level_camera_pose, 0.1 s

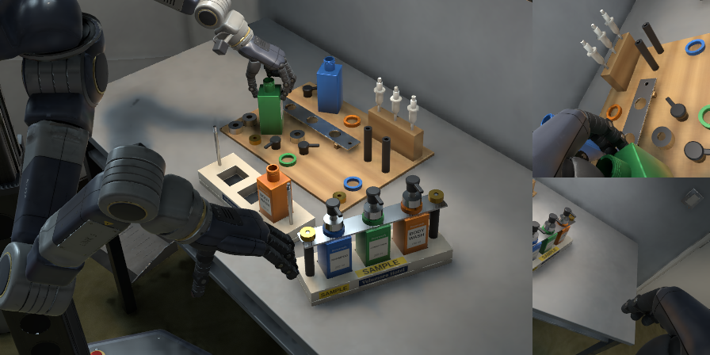R -90 776 763, 0 100 0, 92 0 38, 96, tips 15 -12 123, 21 106 124, 4 106 125, -13 107 122, -28 104 102. L -66 1049 1606, 0 100 0, -99 0 11, 47, tips 15 -14 125, 24 -76 126, 7 -76 126, -10 -40 66, -22 -39 59. Base. Camera 1160, -5 63 78, 100 7 0
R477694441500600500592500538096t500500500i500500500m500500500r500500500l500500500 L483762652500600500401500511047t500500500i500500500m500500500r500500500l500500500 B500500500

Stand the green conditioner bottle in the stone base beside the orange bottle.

L483762652500600500401500511030t502478496i498509498m499509497r500499498l500499497
